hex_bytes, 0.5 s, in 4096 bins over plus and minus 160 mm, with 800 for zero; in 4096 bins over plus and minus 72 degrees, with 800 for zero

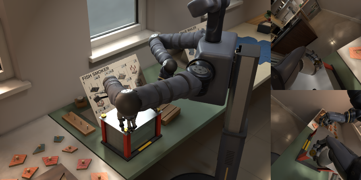R 96 879 1245, -1 100 -1, -72 -1 -70, 5, tips 11 35 122, 27 62 125, 6 49 120, -10 43 56, -22 42 51. L -52 879 1083, 0 100 0, -72 1 69, 10, tips 27 -36 123, 23 -63 125, 4 -60 124, -10 -43 55, -22 -42 51. Base. Camera 1062, -1 53 85, 100 1 0

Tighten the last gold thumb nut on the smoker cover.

7B680A8027F87FB813FFE8117EA80E7F98017F97F47E47E5800800800800800800800800800800800800FE7800800800800800800800800800800800800800800800800800800
